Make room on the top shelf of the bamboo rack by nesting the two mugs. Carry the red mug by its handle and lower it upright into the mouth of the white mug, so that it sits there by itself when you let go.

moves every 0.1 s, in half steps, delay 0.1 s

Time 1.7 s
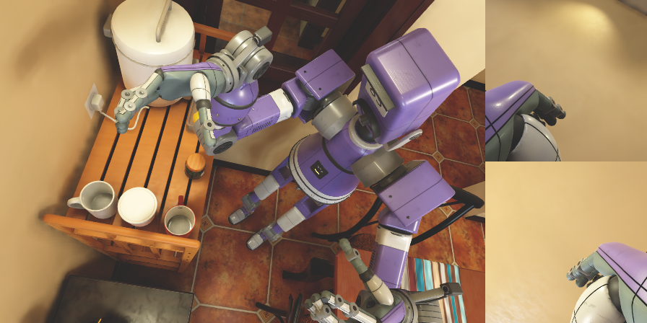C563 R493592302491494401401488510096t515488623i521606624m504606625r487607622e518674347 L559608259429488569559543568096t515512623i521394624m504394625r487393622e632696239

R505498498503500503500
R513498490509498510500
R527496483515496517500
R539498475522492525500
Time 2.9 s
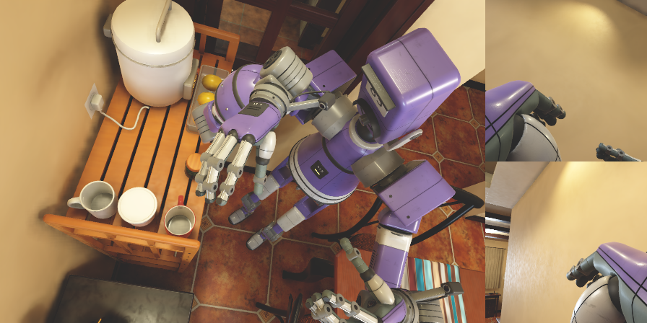C563 R525606283487560421448428454096t515488623i521606624m504606625r487607622e515663350 L559608259429488569559543568096t515512623i521394624m504394625r487393622e632696239

R562572472565472582500
R552582481569468583500
R541588489573464585500e494460519
R531588498574460583500e495458522
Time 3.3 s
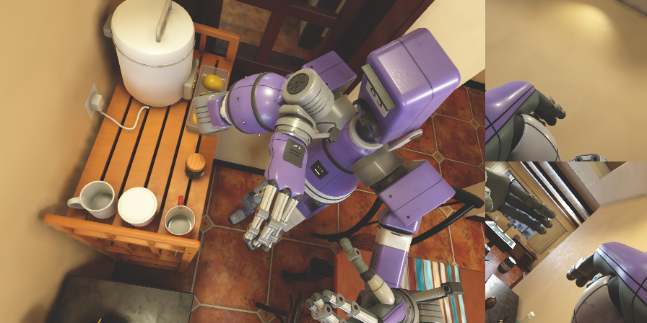C563 R535624279457576451505448415096t515488623i521606624m504606625r487607622e514655353 L559608259429488569559543568096t515512623i521394624m504394625r487393622e632696239

R519588506573458579500e497462523
R510586513573454574500e498464521
R500586520573450568500e497466523
R493580527572450561500e499468523
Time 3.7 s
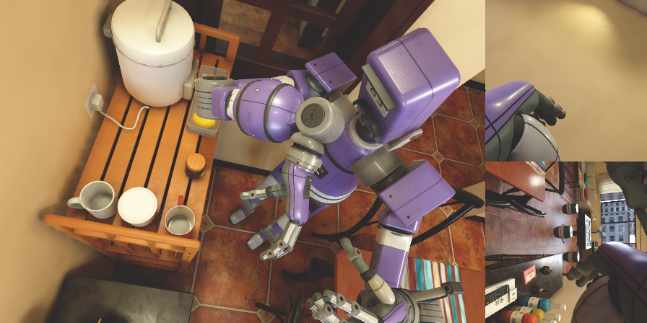C563 R536643283429564471548514413096t515488623i521606624m504606625r487607622e514647358 L559608259429488569559543568096t515512623i521394624m504394625r487393622e632696239

R489572532571448554500e501468524
R485570535570446545500e501470524
R482566538568448535500e500474522
R481558540564450529500e501474522
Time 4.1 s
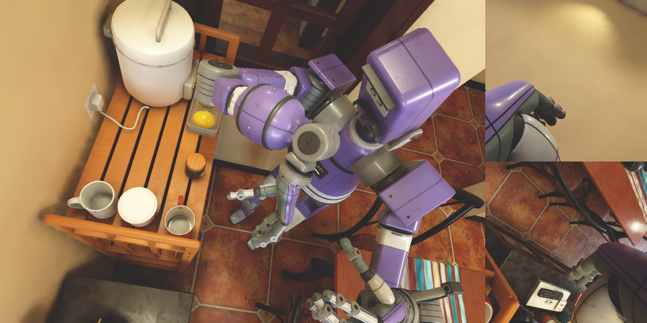C563 R533657290420552471559568457096t515488623i521606624m504606625r487607622e514641363 L559608259429488569559543568096t515512623i521394624m504394625r487393622e632696239

R481552540559452520500e501476522
R484544539553456514500e502478520
R486542538547460507500e503480519
R487534536542464503500e503482519
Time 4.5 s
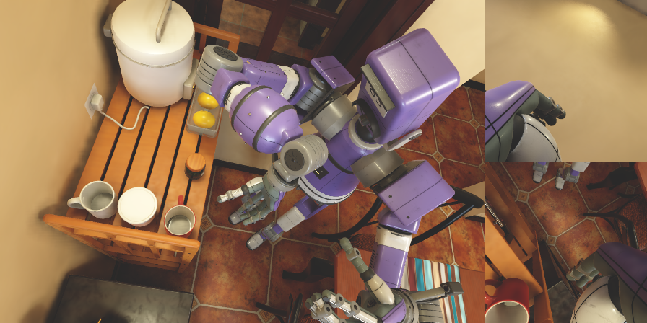C563 R529668298424555466556582509096t515488623i521606624m504606625r487607622e514636368 L559608259429488569559543568096t515512623i521394624m504394625r487393622e632696239

R490530533537468500500e503488514
R493524527531474498500e502490512
R495518522523480497500e502490510
R495514517517486496500e501494507
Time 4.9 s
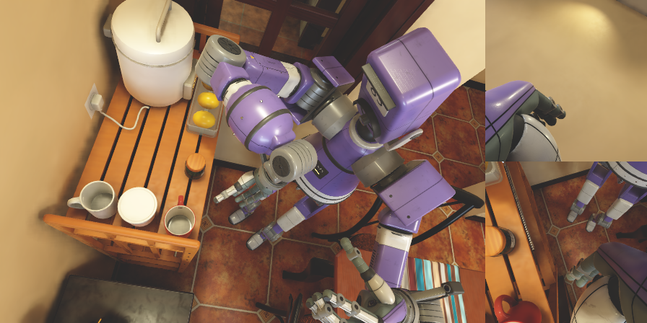C563 R528674305432564465552576539096t515488623i521606624m504606625r487607622e515634371 L559608259429488569559543568096t515512623i521394624m504394625r487393622e632696239

R497510512512490497500e500494504
R499506508507494499500
hold
hold
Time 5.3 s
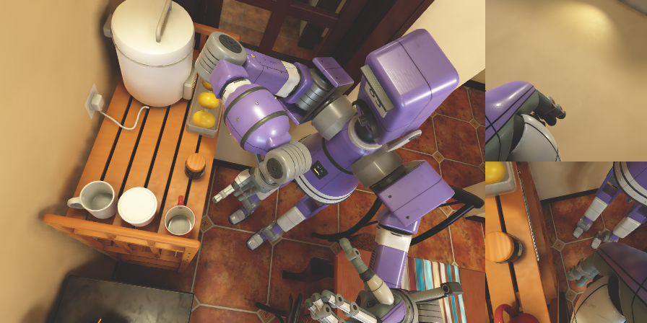C563 R528676307435567465550573546096t515488623i521606624m504606625r487607622e515633372 L559607259429488569559543568096t515512623i521394624m504394625r487393622e631696239

hold
R498500499502500501500
R497500501506496502500t500503501i500498501m500499500r500497500
R497500503508492506500t500514503i500492502m500496500r500494500e508486497 L500500500
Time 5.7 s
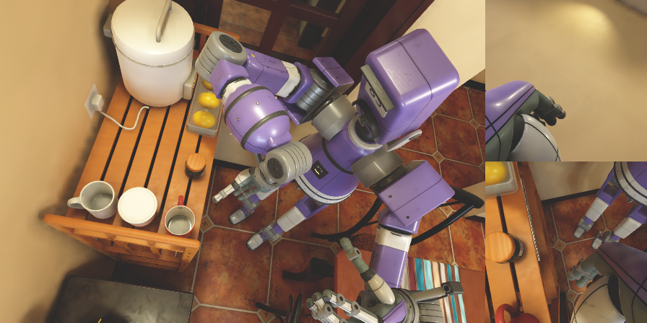C563 R527675307434567466550573547096t515488623i521606624m504606625r487607622e515633372 L559608259429488569559543568096t515512623i521394624m504394625r487393622e632696239

R496502505513486510500t500504501i500496501m500495500r500496500e515472495
R492502508518482514500t500503500i500495500m500495500r500495500e520464493
R492504510523480518500t500501499i500497499m500495500r500495500e522464490
R490502509523480518500t500503500i500496500m500495500r500495500e526460489
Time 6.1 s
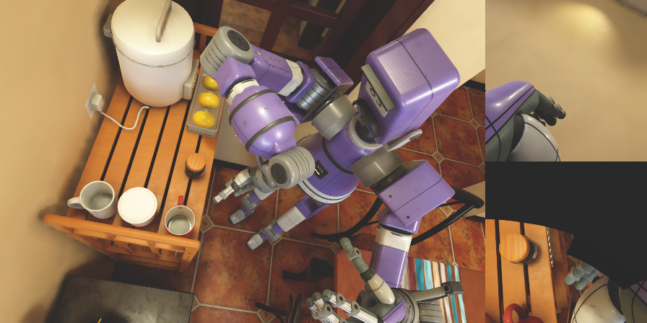C563 R526676308432565466535570562087t515496625i521597625m504600625r488598622e518626370 L559608259429488569559543568096t515512623i521394624m504394625r487393622e632696239

R490502509523478516500t500504500i500495500m500495500r500495500e529460488
R490502509525478517500t500504500i500494500m500493500r500495500e527464487
R490502509525478519500t500504500m500495500r500495500e528466486
R492502510523480518500t500506500i500495500m500493500r500495500e528470486
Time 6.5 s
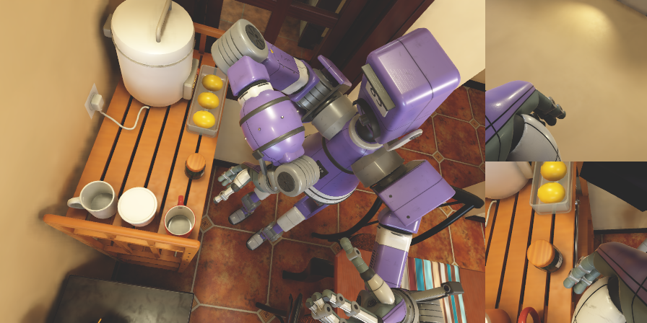C563 R523676310429562466515560579075t515501625i521591625m504592625r488592622e524618367 L559608259429488569559543568096t515512623i521394624m504394625r487393622e632696239

R492502510523480518500t500509500i500495500r500495500e531466489
R490502509523478518500t500505500i500493500m500493500r500493500e531468489
R489504511523478516500t500508500r500495500e522480490
R489502511523480516500t500505500i500493500m500493500r500493500
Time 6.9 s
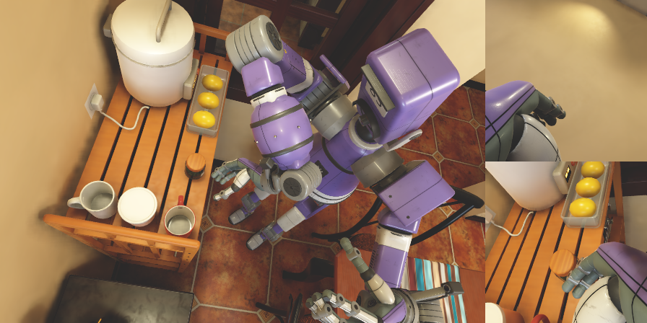C563 R521677312427559465497548588061t515508625i521584625m504585625r488585622e529613365 L559608259429488569559543568096t515512623i521394624m504394625r487393622e632696239

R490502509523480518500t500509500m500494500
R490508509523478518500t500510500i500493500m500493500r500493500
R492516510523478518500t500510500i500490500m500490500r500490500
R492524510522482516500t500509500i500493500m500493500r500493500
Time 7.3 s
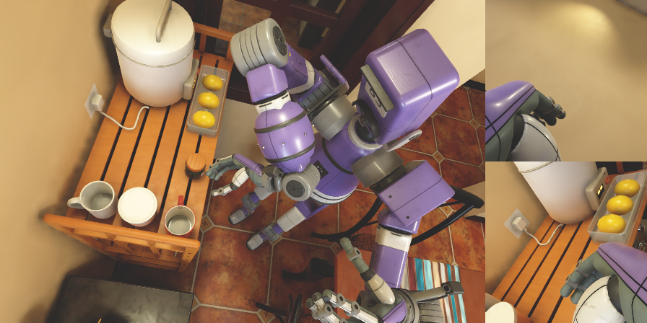C563 R519678314425554463474528592039t515521625i521574625m504575625r488576622e532612362 L559607259429488569559543568096t515512623i521394624m504394625r487393622e632696239

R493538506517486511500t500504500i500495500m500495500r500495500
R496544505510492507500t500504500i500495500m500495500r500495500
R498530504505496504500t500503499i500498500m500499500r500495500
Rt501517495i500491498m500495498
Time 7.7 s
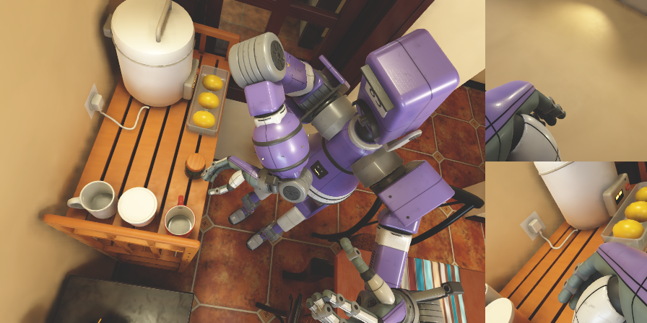C563 R518686315424553462466518592026t515527625i521568625m504569625r488568622e531615357 L559608259429488569559543568096t515512623i521394624m504394625r487393622e632696239

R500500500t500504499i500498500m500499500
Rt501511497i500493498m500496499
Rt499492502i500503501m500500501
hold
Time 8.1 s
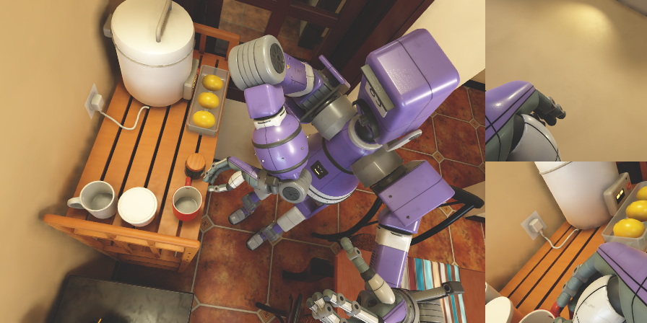C563 R518686315424553462466518592013t516536622i521562624m504566625r488567622e531615357 L559607259429488569559543568096t515512623i521394624m504394625r487393622e632696239

Rt499491502
R501500503t500494501i500504500m500502500r500502500
R501502509502500496500t500495500i500504500m500504500r500504500
R499502517504500495500t500497500i500502500m500502500r500502500
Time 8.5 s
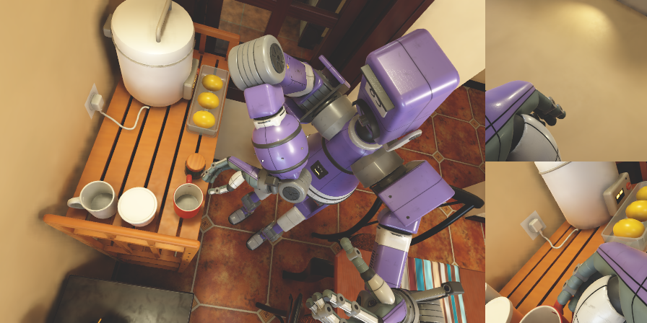C563 R518686316425554462466518592028t515526624i521569625m504568625r488569622e531615357 L559608259429488569559543568096t515512623i521394624m504394625r487393622e632696239

R498502521507502494500t500494500i500506500m500506500r500506500
R499504523509502493500t500497500i500503500m500502500r500503500
R498504525509500493500t500493500i500507500m500507500r500507500
R497504527509500493500t500498500i500502500m500502500r500502500
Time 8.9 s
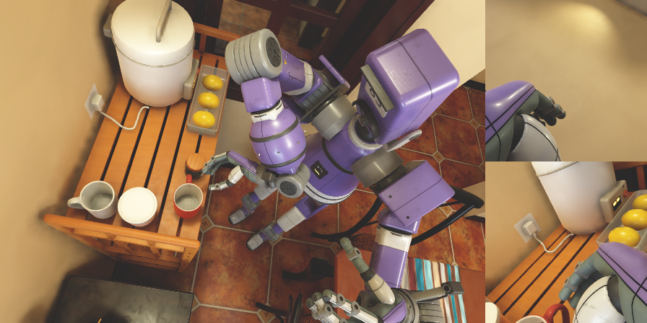C563 R518687321427560466467514593038t515520624i521574625m504573625r488574622e529615361 L559608259429488569559543568096t515512623i521394624m504394625r487393622e632696239

R498504530510502491500t500493500i500506500m500507500r500506500
R498504530510502491500t500498500i500502500m500502500r500502500e498494521
R499502528510502491500t500493500i500506500m500506500r500507500
R499504528510500491500t500498500i500502500m500502500r500502500
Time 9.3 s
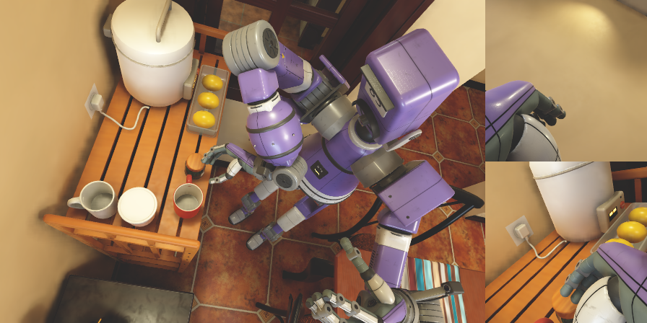C563 R517688328431566471469509595049t515515624i521579625m504579625r488580622e528614366 L559607259429488569559543568096t515512623i521394624m504394625r487393622e632696239

R499504528510500491500t500493500i500506500m500506500r500506500
R497504527509502493500t501498500i500502500m500502500r500501500
R497504527509502493500t501493500i500506500m500506500r500506500
R499504523509500493500t500498500i500502500m500502500r500502500
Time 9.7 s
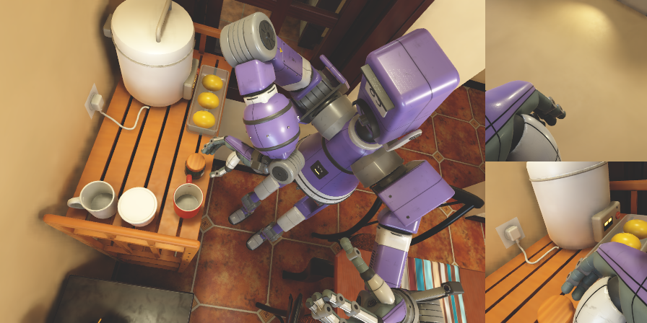C563 R517689334435572476470504595059t515510624i521584625m504584625r488584622e526615371 L559608259429488569559543568096t515512623i521394624m504394625r487393622e632696239

R500502522507500494500t500493500i500507500m500506500r500507500
R499502517506500496500t500490500i500510500m500510500r500511500
R500502511503502497500t500489500i500510500m500511500r500511500
hold
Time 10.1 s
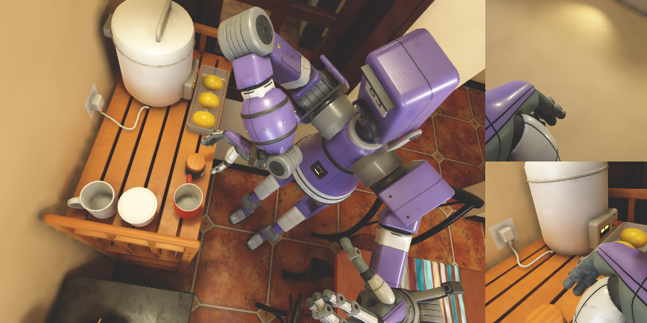C563 R517690338438575480470501595081t515499624i521595626m504595626r488596622e525615374 L559607259429488569559543568096t515512623i521394624m504394625r487393622e632696239

hold
Ri500501500
R498502499
R493512497
R486524496502498501500
